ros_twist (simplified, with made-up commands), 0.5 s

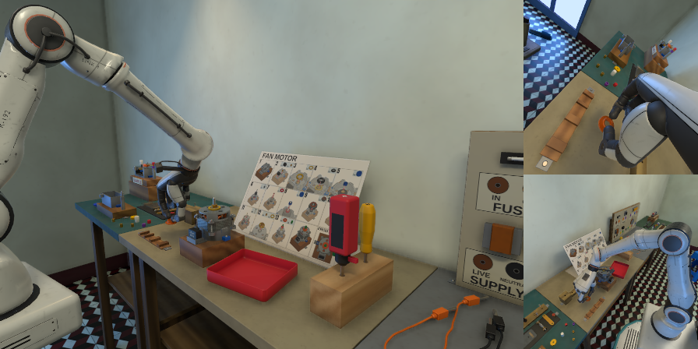R 549 51 50, 1 3 -100, 21 98 3, 6, tips 24 47 155, 25 85 156, 9 63 91, -14 59 82, -31 59 74. Base. Camera -80 -742 366, 81 56 -17, 57 -82 -1

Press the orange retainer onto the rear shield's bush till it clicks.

twist: {linear: {x: -0.013, y: -0.167, z: 0.148}, angular: {x: 0.00, y: 0.00, z: 0.00}}
gripper: {position: 0.000}
thumb: {thumb_x: 0.000, thumb_y: 0.000, thumb_z: 0.000}
index: {index_x: 0.000, index_y: 0.000, index_z: 0.000}
middle: {middle_x: 0.000, middle_y: 0.000, middle_z: 0.000}
ring: {ring_x: 0.000, ring_y: 0.000, ring_z: 0.000}
little: {little_x: 0.000, little_y: 0.000, little_z: 0.000}
cmd_vel: {linear: {x: 0.000, y: 0.000}, angular: {z: 0.000}}
